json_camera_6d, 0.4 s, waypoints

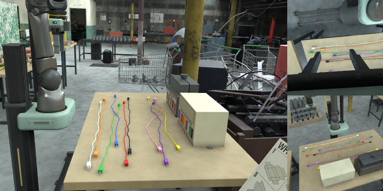R -344 -188 1065, -3 96 27, -8 -27 96, 70. Base. Camera 533, 3 -96 -27
{"arm": {"position": [-0.344, -0.188, 1.065], "rotation": [-0.996, -0.011, -0.087, -0.080, -0.270, 0.960], "gripper": 0.070}, "base": [0.000, 0.000, 0.000]}

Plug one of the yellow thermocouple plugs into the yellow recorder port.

{"arm": {"position": [-0.213, -0.122, 1.075], "rotation": [-0.970, -0.005, 0.244, 0.238, -0.251, 0.938], "gripper": 0.029}, "base": [0.000, 0.000, 0.000]}
